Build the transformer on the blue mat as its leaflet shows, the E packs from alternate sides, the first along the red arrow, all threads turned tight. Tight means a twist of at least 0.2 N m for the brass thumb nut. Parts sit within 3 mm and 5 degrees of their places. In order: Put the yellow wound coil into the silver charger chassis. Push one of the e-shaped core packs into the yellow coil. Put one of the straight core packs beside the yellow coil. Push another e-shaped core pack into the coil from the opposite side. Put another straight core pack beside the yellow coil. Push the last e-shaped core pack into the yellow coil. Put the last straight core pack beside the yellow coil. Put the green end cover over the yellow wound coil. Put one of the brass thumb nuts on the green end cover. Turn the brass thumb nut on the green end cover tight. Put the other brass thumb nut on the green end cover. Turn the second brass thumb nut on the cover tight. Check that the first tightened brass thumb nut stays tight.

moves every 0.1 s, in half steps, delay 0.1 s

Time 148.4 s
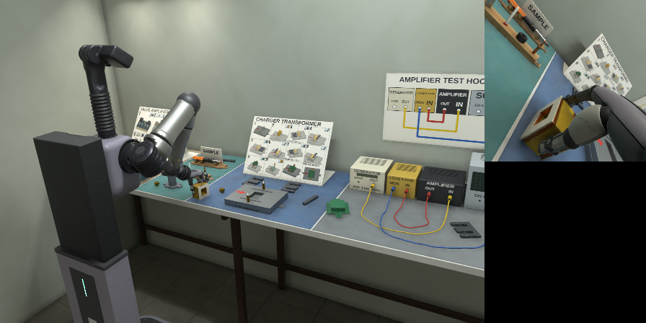C520 R440677663520596521565471570069t513500606i520581607m505581605r491535549e444574622

R486440486
R484438486t500499500i500502499m500503500r500499502
R487456489t500497500i501502499r500499504
R494476493t500497499i501503499r500499505
Rt500497499i501505498r500500504
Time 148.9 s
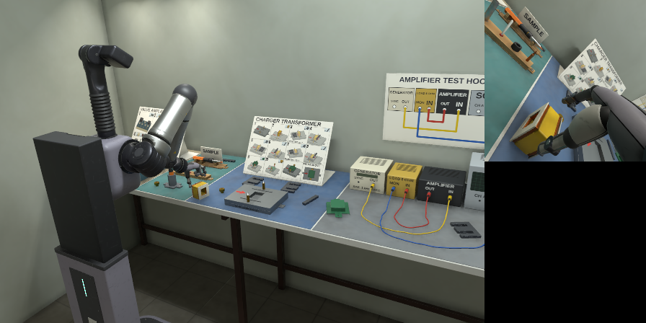C520 R438667660520596521565471570071t513498605i519580607m505583605r491534552e443566617

hold
hold
R501516503r500500501
R504534506500498500500
R507546509
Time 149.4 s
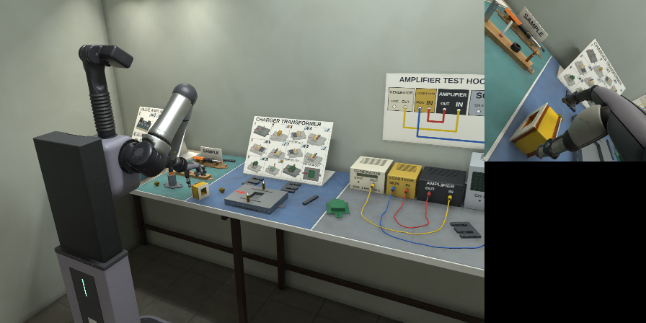C520 R438668660520596521565471570074t513495605i519581607m505584605r491534555e443565616

R507546509
R507542509
R505536508
R504524506
Ri501505498
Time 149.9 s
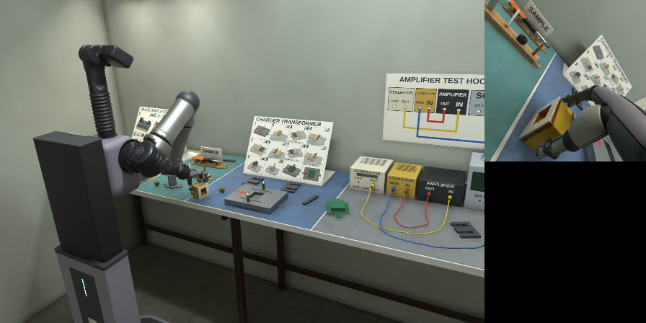C520 R440676662520596522564471571075t513495605i520582606m505584605r491534556e444573622

Ri501504498
Ri501504497
Ri500504497
Rt500505500i500503499m500495500
hold
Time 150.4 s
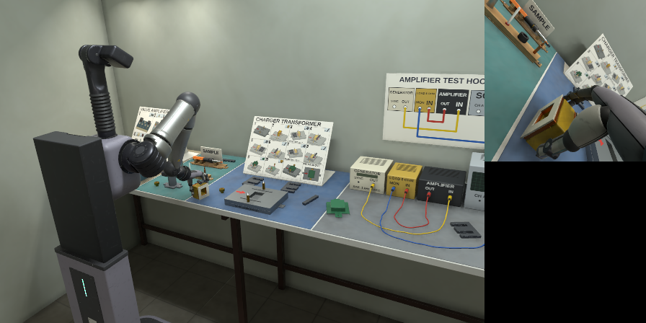C520 R440678663520596521564471571077t513496605i520586604m505584605r491534556e444575623

hold
Rt500504500m500495500
Rt500505500m500495500
Rm500495500
Rt500501500i500498501m500500499
Rt500512500i499493502m500494499r500500499
Rt501524498i499487503m500488499r500500497
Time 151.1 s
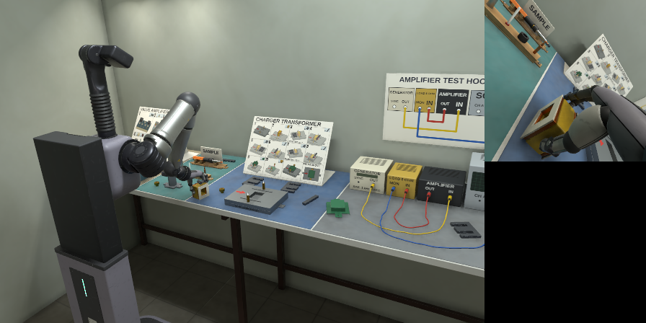C520 R440678663520596521564471571068t513502604i520587605m505578605r491534556e444575623

Rt502533495i499483503m500483498
Ri499487502
Rt502533494i499487501m499483497r500500498
Rr500500498
Rr500500498
hold
Ri500487501r500500498
